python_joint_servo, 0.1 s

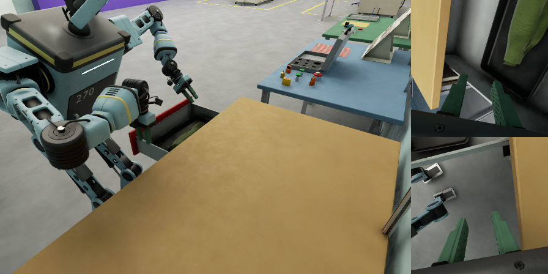R joints 107 26 -87 123 80 -94 19, 370 -61 864, 1 0 -100, 98 -21 1, 34. L joints 60 105 -81 139 -18 -26 9, 363 406 816, 73 -15 -67, -65 15 -74, 34. Torso joints 385. Base. Camera 895 -703 1438, -32 75 -58, 92 38 -1
right.servo_j([1.867, 0.449, -1.512, 2.150, 1.393, -1.642, 0.328])
right.gripper.move(0.034)
left.servo_j([1.045, 1.840, -1.417, 2.419, -0.322, -0.456, 0.162])
left.gripper.move(0.034)
torso.move(0.385)
base.move(0.000, 0.000, 0.000)

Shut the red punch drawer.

right.servo_j([1.874, 0.531, -1.497, 2.196, 1.412, -1.649, 0.292])
left.servo_j([1.208, 1.856, -1.684, 2.408, -0.761, -0.486, 0.472])
